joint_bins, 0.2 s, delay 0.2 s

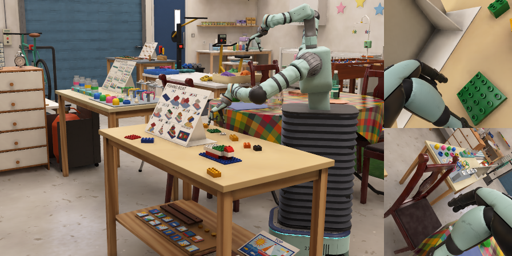R joints 28 147 2 126 136 -72 85, 372 -312 434, 0 0 -100, 91 -42 0, 81, tips 13 -10 103, 18 89 104, 3 90 105. L joints 56 39 -59 98 62 -113 129, 534 162 54, -2 1 -100, -87 -49 1, 55, tips 13 7 104, 13 -84 106, 5 -36 63. Torso joints 249. Base. Camera 172 2652 563, 19 -96 -21, -98 -20 0

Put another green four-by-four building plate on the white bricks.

128 128 128 128 128 128 128 255 128 128 128 128 128 128 128 128 128 128 127 128 127 128 128 128 174 128 128 128 128 128 128 128 128 128 128 128 128 128
